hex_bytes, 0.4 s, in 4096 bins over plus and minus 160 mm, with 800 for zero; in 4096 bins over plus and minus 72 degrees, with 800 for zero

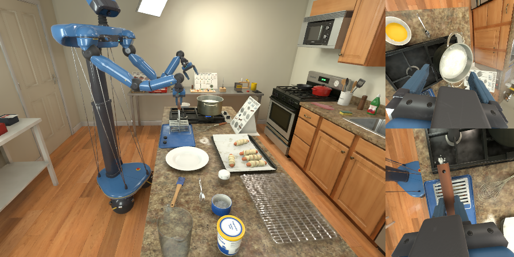R -101 461 1485, -4 95 32, 99 0 11, 23. L 8 310 1877, 53 85 4, 81 -50 -31, 94. Base. Camera 1601, 1 42 91, 100 -2 0

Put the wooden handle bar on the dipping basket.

8077FF8018017B1803FEF800800800800800800000800800800
